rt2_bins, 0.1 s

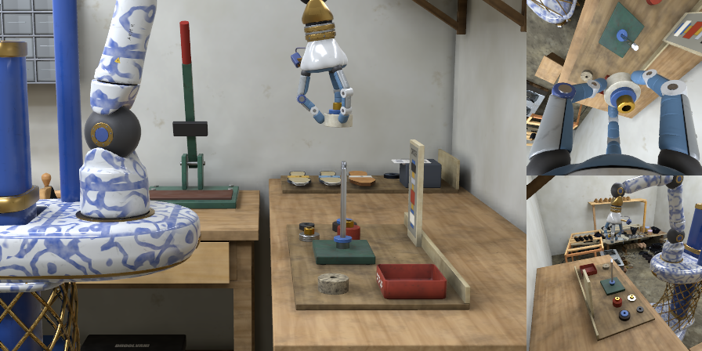R 496 -42 314, 14 0 -99, 99 4 14, 47, tips 0 -20 145, 33 16 146, -33 17 146. Base. Camera 338 -1628 457, 2 99 -16, 100 -2 0

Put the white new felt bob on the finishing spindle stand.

0 132 140 126 128 128 128 198 128 128 128 128 128 128 128 128 128 128 128 128
